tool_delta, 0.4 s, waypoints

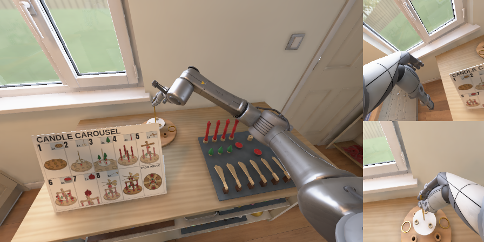R -132 392 582, -65 74 14, 18 -4 98, 0, tips 17 42 134, 26 57 135, 6 57 135, -11 46 62. L -538 162 233, 1 100 0, 41 0 -91, 104, tips 9 10 133, 25 -112 135, 6 -113 135, -11 -113 131. Base. Camera 1389, 0 66 75, 100 0 0

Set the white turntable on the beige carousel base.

R499501506500500500501t498506498i499497499m501497499r500499501 L500500500 B500500500
